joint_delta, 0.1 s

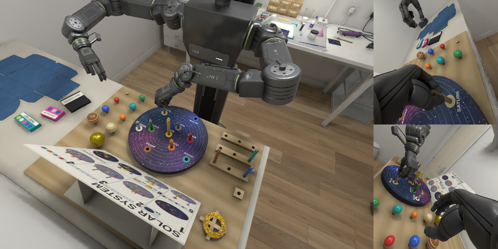R joints 53 89 -54 103 138 -56 -65, 453 -337 1012, 15 29 -95, 43 84 33, 30, tips 13 18 104, 20 60 105, 5 61 105, -8 34 55, -18 33 50. L joints 97 21 -107 121 56 -49 56, 390 -80 928, 1 -1 -100, -51 86 -1, 5, tips 13 -30 104, 17 -48 106, 4 -48 105, -8 -33 56, -18 -33 50. Torso joints 698. Base. Camera 847 221 1488, -57 -23 -79, -45 89 6

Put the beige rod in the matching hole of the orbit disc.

Rt500500500i501500501m500500500r500500500l500500501 L499500499500499500500498t499499500i500501500m500500500r500500500l500500500 B500500500
